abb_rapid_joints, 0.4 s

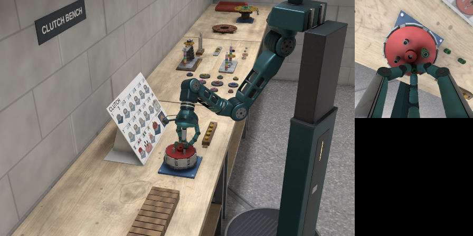R joints -62 28 103 33 -103 141, 244 426 960, 0 0 -100, 44 -90 0, 16, tips 0 -16 152, 15 8 153, -15 9 152. Torso joints 694. Base. Camera -763 1592 1905, 59 -65 -47, -75 -67 -2
MoveAbsJ [-61.7,28.2,103.1,32.6,-103.1,141.0], vmax, fine, tool0;
g_MoveTo 16.5;
Set_thumb [0.0,-15.6,152.2];
Set_index [14.6,8.4,152.6];
Set_middle [-14.9,8.6,152.4];
Set_torso [694.5];
Set_base [0.0,0.0,0.0];

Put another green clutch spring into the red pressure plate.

MoveAbsJ [-61.6,28.9,103.6,32.8,-104.2,141.6], vmax, fine, tool0;
g_MoveTo 29.5;
Set_thumb [0.0,-22.6,152.2];
Set_index [19.6,11.4,152.6];
Set_middle [-19.9,11.6,152.4];
